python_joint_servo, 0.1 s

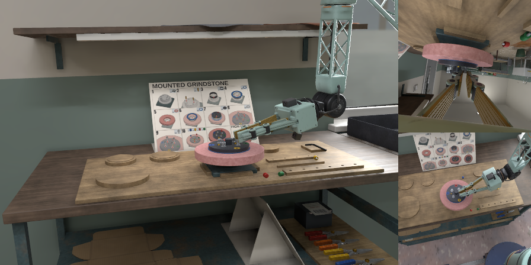R joints -3 47 129 83 78 4, 561 352 125, -15 97 -21, -99 -15 0, 12. Torso joints 25. Base. Camera -510 732 381, 95 -21 -21, -23 -97 -3
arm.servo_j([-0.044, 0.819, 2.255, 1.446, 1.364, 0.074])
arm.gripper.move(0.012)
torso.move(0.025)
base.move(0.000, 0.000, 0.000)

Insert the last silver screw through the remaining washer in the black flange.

arm.servo_j([-0.044, 0.826, 2.254, 1.447, 1.364, 0.068])
arm.gripper.move(0.000)
